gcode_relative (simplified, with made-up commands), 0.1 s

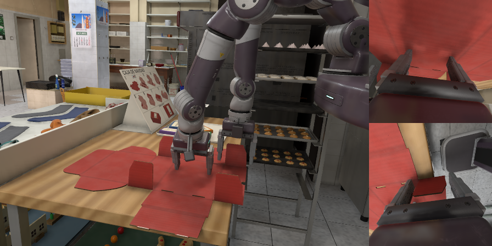R 346 -107 31, 0 0 -100, -100 1 0, 88. L 464 -20 19, -1 -42 -91, 100 -2 0, 88. Base. Camera 326 734 347, 21 -94 -25, -97 -23 4

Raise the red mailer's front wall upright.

T1 G91 G1 X3.5 Y0.5 Z6.1
T2 G91 G1 X0.0 Y0.0 Z0.0 A0.0 B0.0 C0.0 S87.9
